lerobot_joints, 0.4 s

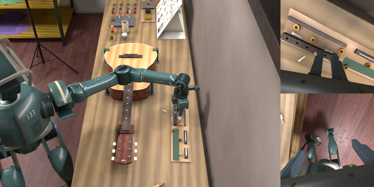R joints 155 34 -111 99 -36 101 -119, 324 -139 1132, 0 0 -100, 0 -100 0, 110. L joints 84 94 -75 57 -95 98 33, 266 738 864, -1 1 -100, 94 -33 -1, 19. Torso joints 251. Base. Camera 1218 14 2132, -64 34 -69, 48 88 -2
{"right_j1.pos": 154.8, "right_j2.pos": 34.1, "right_j3.pos": -110.9, "right_j4.pos": 99.3, "right_j5.pos": -36.2, "right_j6.pos": 101.3, "right_j7.pos": -119.4, "right_grip.pos": 100, "left_j1.pos": 84.0, "left_j2.pos": 94.5, "left_j3.pos": -74.6, "left_j4.pos": 57.1, "left_j5.pos": -95.4, "left_j6.pos": 98.5, "left_j7.pos": 33.1, "left_grip.pos": 17, "t1.pos": 250.9, "forward.pos": 0.0, "left.pos": 0.0, "turn_left.pos": 0.0}

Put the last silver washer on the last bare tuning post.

{"right_j1.pos": 154.8, "right_j2.pos": 34.1, "right_j3.pos": -110.9, "right_j4.pos": 99.2, "right_j5.pos": -36.2, "right_j6.pos": 101.3, "right_j7.pos": -119.4, "right_grip.pos": 100, "left_j1.pos": 83.3, "left_j2.pos": 94.0, "left_j3.pos": -75.1, "left_j4.pos": 55.4, "left_j5.pos": -95.3, "left_j6.pos": 97.0, "left_j7.pos": 33.9, "left_grip.pos": 17, "t1.pos": 250.9, "forward.pos": 0.0, "left.pos": 0.0, "turn_left.pos": 0.0}
